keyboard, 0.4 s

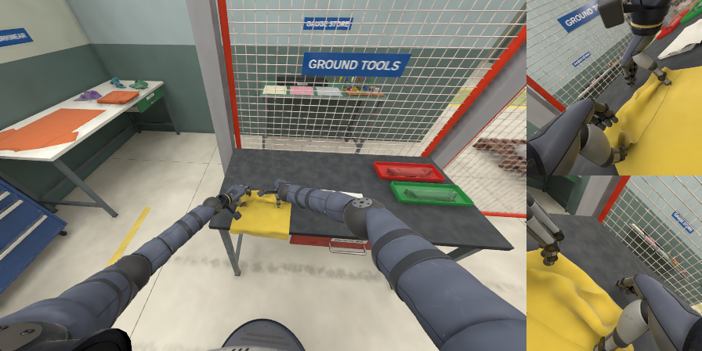R 73 706 563, 0 99 14, -4 -14 99, 96, tips 15 -12 123, 21 106 124, 4 107 125, -13 107 122, -28 105 102. L -89 701 534, 22 91 34, -51 40 -76, 44, tips 15 -18 125, 21 -77 125, 4 -77 125, -13 -77 122, -28 -79 109. Base. Head 5 45. Camera 1578, 0 71 71, 100 0 0

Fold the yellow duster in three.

R> d1 f2 w1 thumb 0 1 0 L> z2
